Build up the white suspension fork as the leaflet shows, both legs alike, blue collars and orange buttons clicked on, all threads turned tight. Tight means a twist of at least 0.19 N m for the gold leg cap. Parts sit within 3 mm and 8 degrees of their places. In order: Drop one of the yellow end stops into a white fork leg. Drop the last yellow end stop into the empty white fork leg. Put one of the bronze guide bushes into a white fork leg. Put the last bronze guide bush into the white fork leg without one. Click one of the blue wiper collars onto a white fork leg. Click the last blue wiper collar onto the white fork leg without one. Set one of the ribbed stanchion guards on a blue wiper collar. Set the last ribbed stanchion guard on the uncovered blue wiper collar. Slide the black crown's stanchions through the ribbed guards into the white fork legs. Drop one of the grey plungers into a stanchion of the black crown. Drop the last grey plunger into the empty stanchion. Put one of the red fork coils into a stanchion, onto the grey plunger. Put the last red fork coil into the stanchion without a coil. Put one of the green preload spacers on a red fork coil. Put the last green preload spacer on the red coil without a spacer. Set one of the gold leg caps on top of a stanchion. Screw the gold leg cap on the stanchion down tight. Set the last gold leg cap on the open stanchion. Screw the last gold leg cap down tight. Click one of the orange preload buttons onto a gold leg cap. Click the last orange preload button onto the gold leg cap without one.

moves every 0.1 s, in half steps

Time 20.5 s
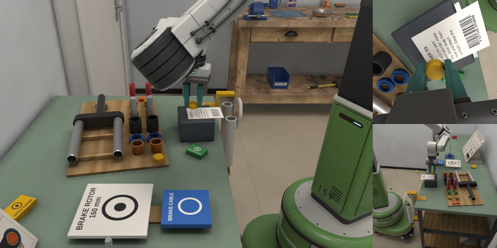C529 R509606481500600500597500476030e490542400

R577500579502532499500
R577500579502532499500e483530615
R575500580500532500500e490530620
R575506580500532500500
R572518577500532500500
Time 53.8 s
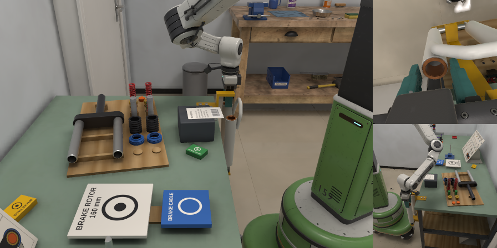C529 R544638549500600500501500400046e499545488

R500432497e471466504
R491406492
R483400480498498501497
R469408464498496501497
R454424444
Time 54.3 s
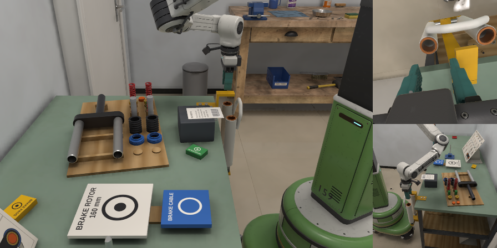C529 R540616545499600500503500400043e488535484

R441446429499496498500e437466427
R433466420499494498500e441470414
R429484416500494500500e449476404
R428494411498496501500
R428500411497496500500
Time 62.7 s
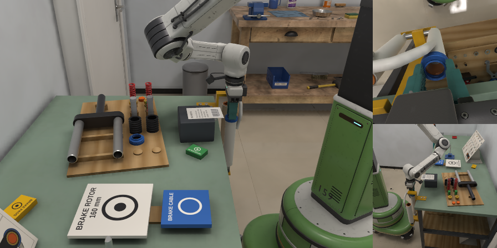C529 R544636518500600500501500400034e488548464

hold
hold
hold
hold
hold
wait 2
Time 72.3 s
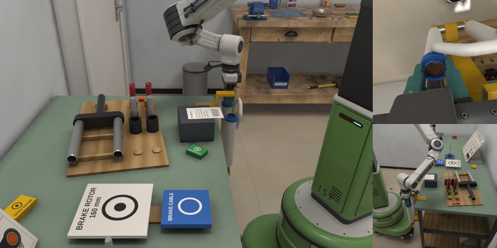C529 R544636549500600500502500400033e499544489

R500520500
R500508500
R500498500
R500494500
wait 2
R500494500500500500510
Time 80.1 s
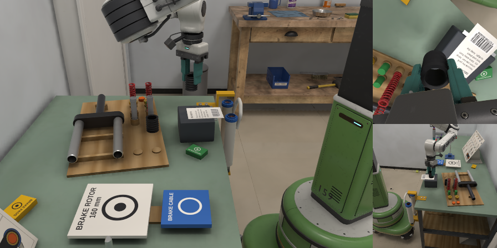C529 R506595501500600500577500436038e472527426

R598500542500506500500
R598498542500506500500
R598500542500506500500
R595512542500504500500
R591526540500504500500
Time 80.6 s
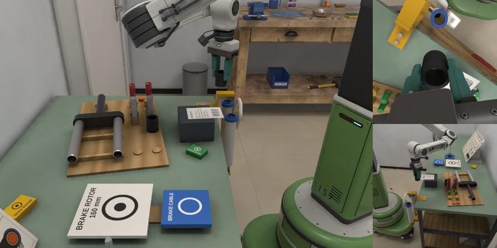C529 R534596514500600500574500432038e477538451

R576552532502504499500e539538564
R554576522502504499500
R529594512
R512600505
R503588500
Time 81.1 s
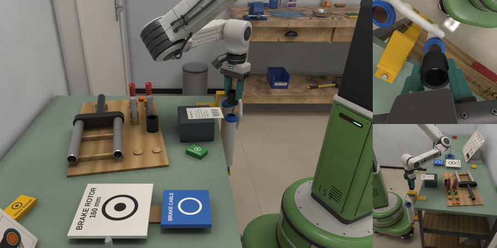C529 R544619518500600500572500431038e487548459

R500566500
R500536500
hold
hold
hold
R500510500
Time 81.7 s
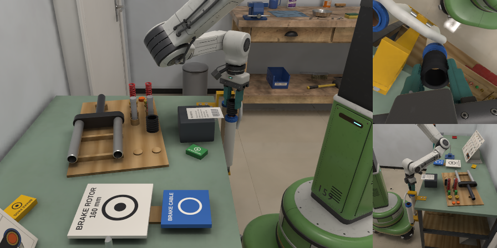C529 R544625518500600500572500431038e489551458

R500520500498500501500e502500506
R500522500
R498516501
R500510500
hold
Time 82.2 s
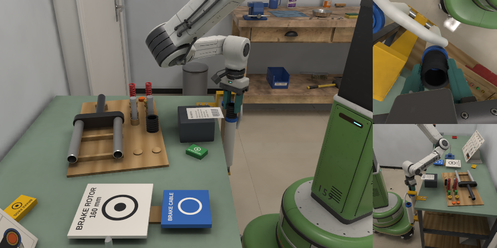C529 R544630518500600500572500431038e490552459

hold
hold
hold
R500500500500500500510
R500500500500500500509
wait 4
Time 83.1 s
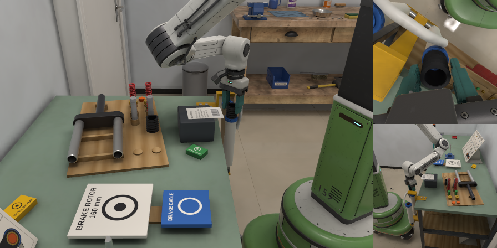C529 R544630518500600500572500431047e490552459

hold
hold
R500468500
R499436498
R490412495500496500500
R477406488500490500503
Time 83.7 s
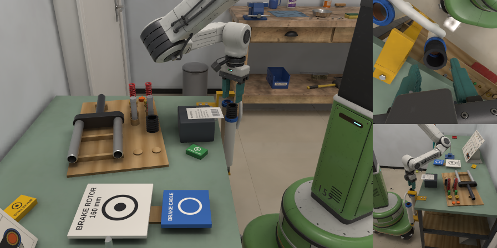C529 R543619518500600500573500431047e487549458

R453416477500482500500
R431434467500474500500e460464442
R418456460500468500500e464466422
R410476457498464501500
R407490454497464500500
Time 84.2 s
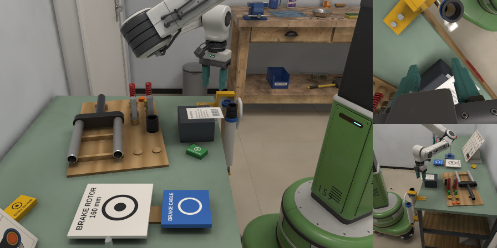C529 R523603508500600500589500454050e478540441

R407498454499464498500
R405500455500464500500
R405500455500464500500
R405500455498464501500e504478425
R407500454500464500500e506478431
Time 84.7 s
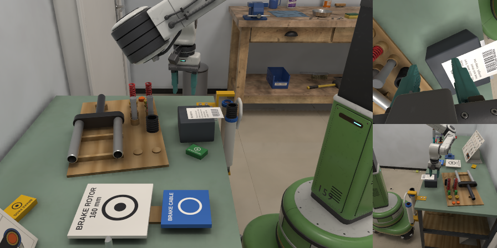C529 R498603496500600500599500486050e478536417

R408500455500464500500
R407502456500464500500
R411514458498464501500
R421530460498468501500
R449546475501480502500
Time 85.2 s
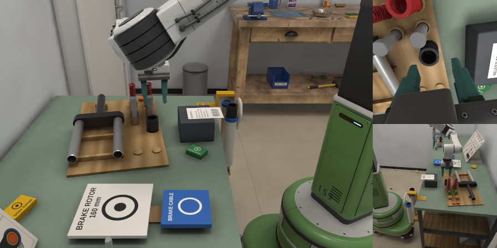C529 R475607484500600500599500517050e482534404

R477554488501492502500e513516497
R495536497
R500512500
hold
hold
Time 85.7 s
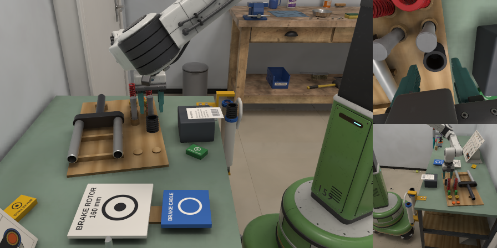C529 R473614483500600500598500519050e484536403

R500522500
R500544500
R501552502
R501546502
R500528500
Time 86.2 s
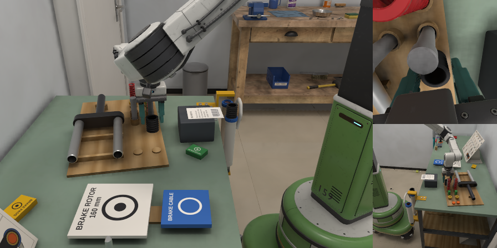C529 R473624484500600500598500519050e486541405

hold
hold
R501500502500500500479
hold
hold
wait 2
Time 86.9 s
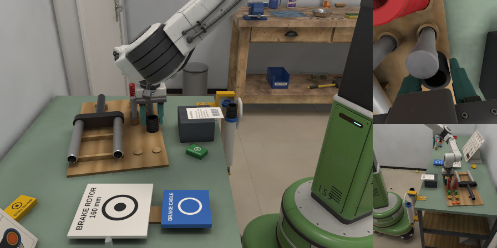C529 R473625484500600500598500519041e487542406

hold
hold
hold
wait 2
R500464500
R500428500
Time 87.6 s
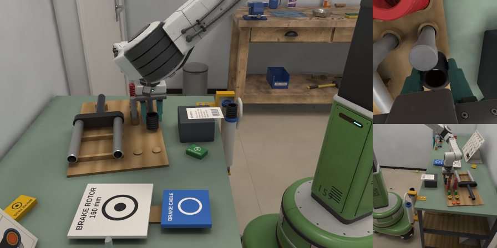C529 R473620484500600500598500519040e486541405

R500404500e476454484
R503396503
R517398517499498498500
R539416535499494498500
R561450555500490500500
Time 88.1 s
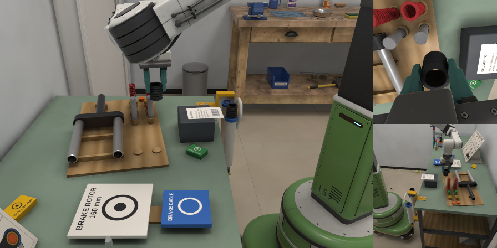C529 R477597487500600500598500521040e480531405

R577482571500488500500e483520573
R584498578500488500500e487528586
R584500578500490500500e495532592
R585500577500490500500e502534594
R585500577502488499500e507532597
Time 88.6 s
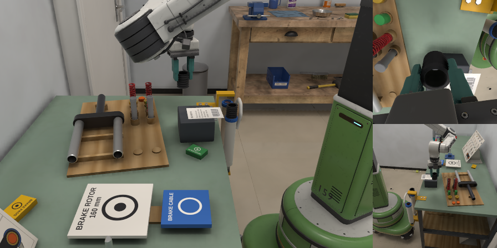C529 R501595509500600499595500532040e478538427

R584500578502488499500e513530600
R584500578500488500500e518528603
R584500578500488500500e525524605
R585500577501488502500e531520603
R582500577503488500500e537516600
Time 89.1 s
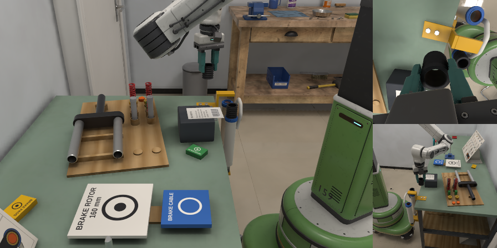C529 R523595530500600499591500542040e483545455

R585500577502488499500e541512599
R584502578502488499500
R580510574500490500500
R561542555501492502500
R540578537503494500500
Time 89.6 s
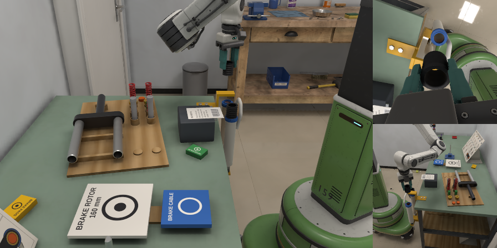C529 R541599547500600499586501550040e496548479

R519602518e531530499
R505608506e525528489
R497596500
R496576498
R497542500
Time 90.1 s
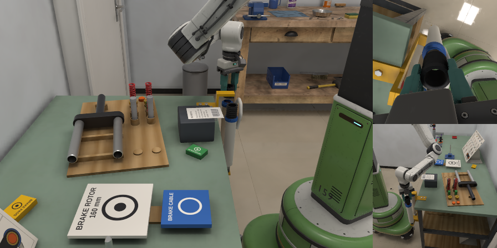C529 R544625549500600500586500552040e503556478

hold
hold
hold
R499510498
R497520500
R500522500
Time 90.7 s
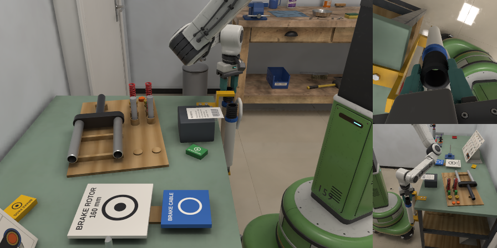C529 R544628549500600500586500552040e504557477

R500518500
R500510500
hold
R500500500
hold
R500500500500500500510
R500500500500500500508
hold
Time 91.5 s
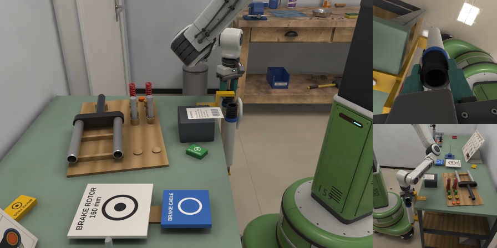C529 R544630549500600500586500551040e505558477

hold
hold
hold
hold
hold
R500466500
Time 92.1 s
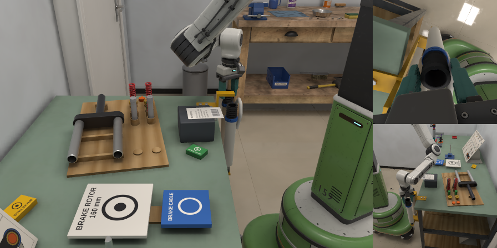C529 R544630549500600500586500551048e505558477

R500430500e475478508
R496404498
R492394497497500500500
R478392490497502500500
R464398483496504498497e458460497
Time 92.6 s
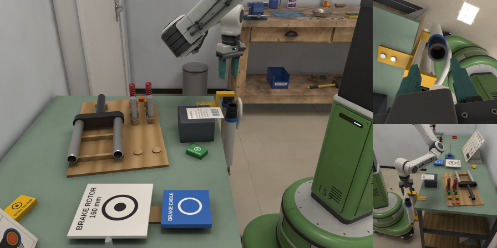C529 R541606548500600500586500551048e497551478

R442412473493506498500e449456484
R425428465493506498500e435442474
R410452457492506497500e435446456
R401472453492508497500e444458445
R398486453490510498500e447452442
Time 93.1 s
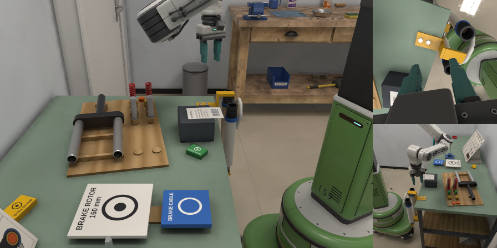C529 R521589539502600494589501546045e482538469

R396494453490510498500e453454443
R396498453489508496500e463466442
R397500452490508495500e473476444
R397498452492508497500e477476446
R397500452492508497500e481476450
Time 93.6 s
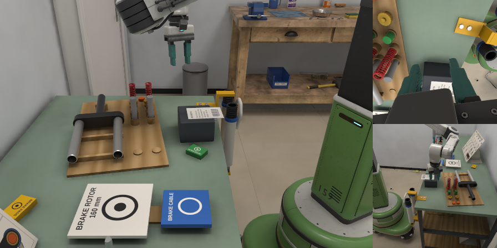C529 R493589526505599486592501538045e473529453

R397500452490510498500e483476459
R396498453492510499500e484474463
R397498452492508499500e487474469
R397500452492508497500e488472476
R397500452492510497500
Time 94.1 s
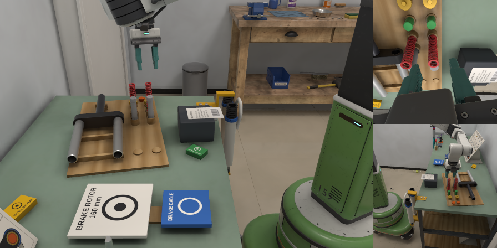C529 R466589513506597477595501530045e469522444

R396498453493510498500
R398500453492508499500
R398508453490508498500
R403526455492508497500e496486520
R412546460493508498500
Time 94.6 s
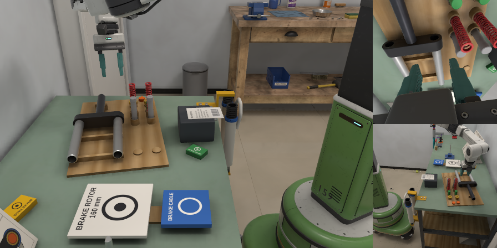C529 R438591500508595469597499522045e467517444

R430572468496506501500
R453592480496504501500
R475592490
R492576497
R499546498500502503500
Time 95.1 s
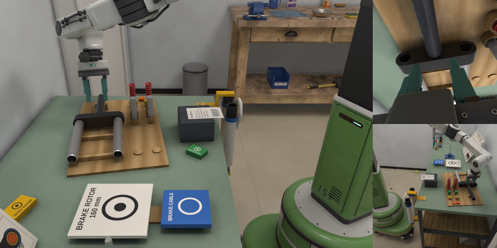C529 R427612494507594466598499520045e472525455

hold
hold
R501500502
R501504502
R503524503
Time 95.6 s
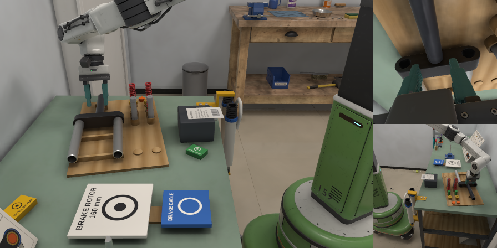C529 R427614494506594466598500519045e472526456

R503546503
R501556504
R498550501
R500530500
R500510500
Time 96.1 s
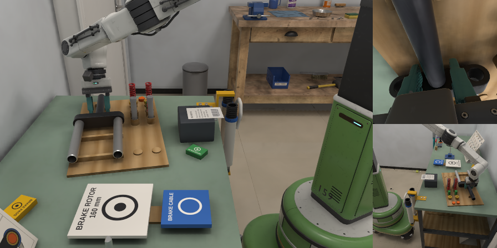C529 R427626495506594466598500519045e477531466

hold
R500500500500500500460
R500498500500498500460
R500498500500498500460
R500500500500500500460
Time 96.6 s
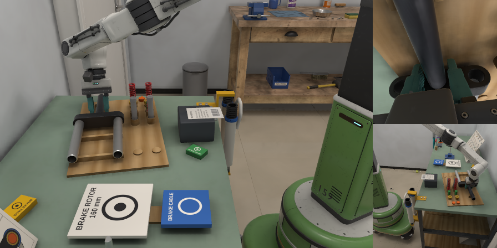C529 R427626495507594466598500520034e477531466

R500500500500502500466
hold
hold
hold
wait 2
R500488500507500502500
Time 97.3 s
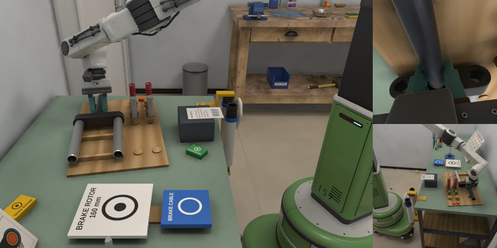C529 R427626495506594466598500519028e477531466

R502476499513500502500
R499458496521498503500
R500444494528500505500
R501432489534500505500
R503422485536500505500e495486366
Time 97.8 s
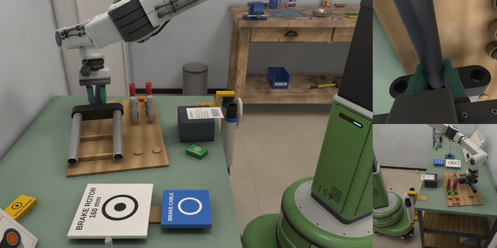C529 R428614493502599488598501519028e472530439

R503420479539498506500e506490373
R505422475536500505500e518496381
R507428468536500505500e529504390
R507430465536500505500e538508398
R507432459536500505500e549516404
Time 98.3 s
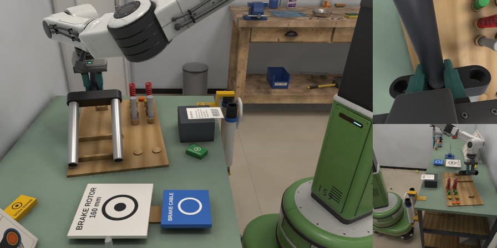C529 R429596485495597524598500519028e479531407

R509434455534500505500e554520413
R509438450534498505500e562522419
R511440445534500505500e569524427
R511444440535500507500e576530434
R512448437535500507500e579534445
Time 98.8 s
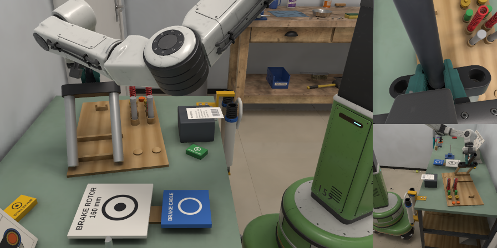C529 R432581471489583555598500519028e498539386

R513452433534500505500e581538456
R513456430536500505500e580540467
R514462427536500505500e579540479
R515468426535500507500e573538490
R514474424535500507500e567538498
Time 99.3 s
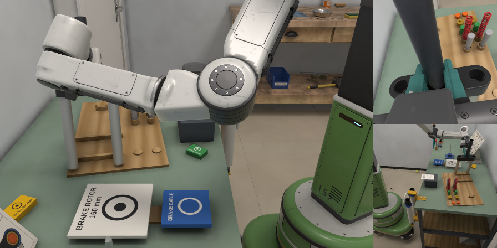C529 R435571452485559579598501519028e520550379

R515480423534500505500e558536506
R513486430531500505500e545530509
R513494441528500505500e533522508
R509498455522500504500
R507500468515500503500
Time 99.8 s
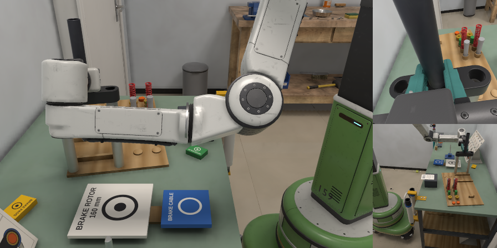C529 R439569435482536591598500519028e531557381

R504502486
hold
hold
R501470502500500500500
R501434502
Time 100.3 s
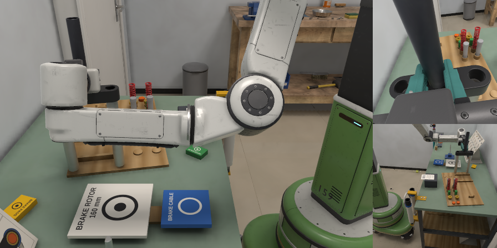C529 R439565435482535592598500519028e531558381

R505398503500502500500e488468471
R515388511501506502500e485462468
R532396531501514502500e485468476
R550414549501522502500e483478486
R568442566503530500500e485492497
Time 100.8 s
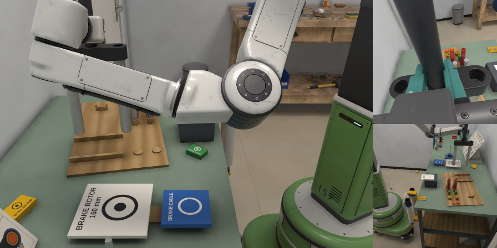C529 R447541442494535593600500507028e527550375

R580468574503536500500e488502508
R584486578503538500500e488508516
R587494578501538502500e484512519
R585496577500538500500e481512521
R585496577502538499500e476510524
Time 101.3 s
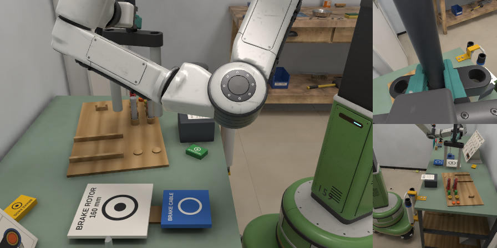C529 R469538463526535590596499472028e523551378

R585496577502540499500e471508525
R584498575503540500500e467510529
R584496575501538502500e464508534
R584496575500538500500e459506538
R583496574500538500500e453504543
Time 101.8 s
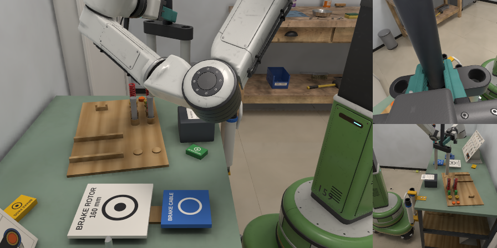C529 R490538482553535577582500443028e514553386

R581498572502538499500e450504549
R581498572502538499500e447500554
R583496574502538499500e443498563
R580496574500536500500e441496572
R579496572500536500500e442494582
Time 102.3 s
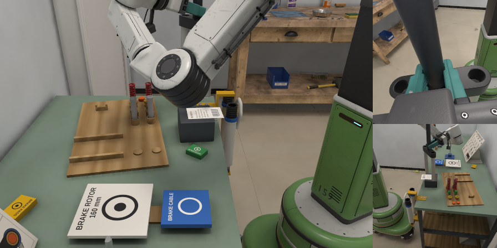C529 R514539503579535551554500416028e499553402

R579496572500538500500e444490591
R579496572502538499500e447488601
R579496572502536499500e454486609
R577498571502536499500e461482616
R576504572499536498500e470482621
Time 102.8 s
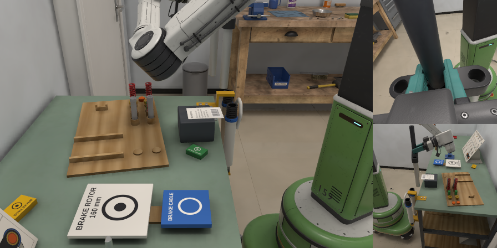C529 R535539522592534520522500402028e486549430

R573516569499536498500e484486622
R560544557500528500500e504498597
R542572543502520499500e518514564
R521580524499510498500e522522529
R508570509499504498500e521522506
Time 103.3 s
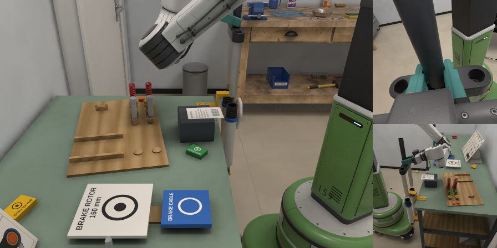C529 R547553534594534501502500400028e487550452

R498538501500500500500e512512495
R497512500e503504497
Re499500498
R500496500
R500498500
R500508500500500497500
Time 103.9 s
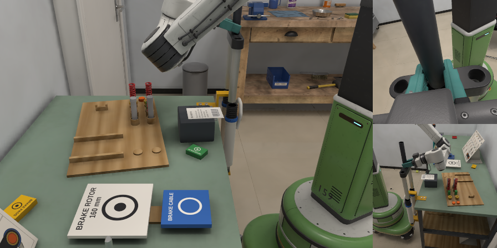C529 R547558534594534501502500400028e488552452

R500518500
R500524500500500497500
R500520500
R500510500
hold
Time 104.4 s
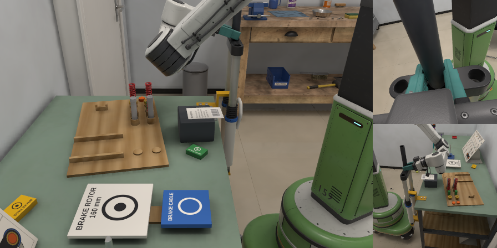C529 R547564534594533501502500400028e490555451

hold
hold
R500512500
R500530500e506506498
R500538500e507508496
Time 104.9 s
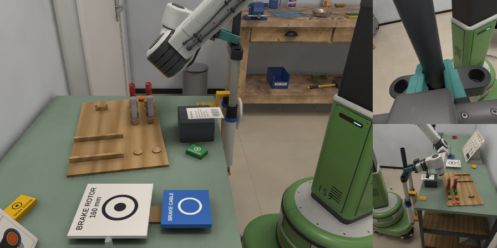C529 R547569534594533501501500400028e491555451

R499536498e509508498
R499536498e511510498
R500538500e510510499
R500540500
R500546500
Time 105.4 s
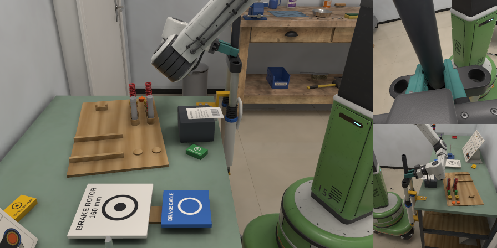C529 R547580534594533501502500400028e494558450

R500554500
R500560500
R500562500e514510507
R500562500e514508509
R500558500e514508509
